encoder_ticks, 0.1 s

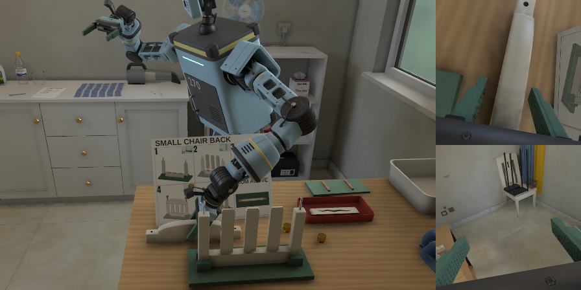R joints 71 68 -10 134 -101 65 22, 451 -261 539, 81 51 -29, 55 -83 9, 110. L joints 62 83 -78 95 93 -27 157, 437 493 38, 44 -23 -87, -47 -88 0, 56. Torso joints 466. Base. Camera 912 1336 812, -51 -75 -43, -83 55 3
2859,2824,1937,3570,899,2788,2294,110,2748,2987,1161,3133,3106,1736,3837,56,466,0,0,2048

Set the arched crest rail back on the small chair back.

2858,2824,1938,3570,899,2788,2294,110,2747,2986,1161,3131,3108,1736,3835,16,466,0,0,2048
